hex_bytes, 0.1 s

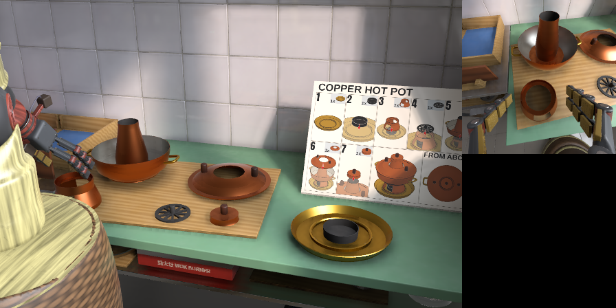R -414 518 1176, 26 78 57, 91 -1 -41, 114. Camera 1419, -1 39 92, 100 3 0

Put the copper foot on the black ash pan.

7E380285B800800800230
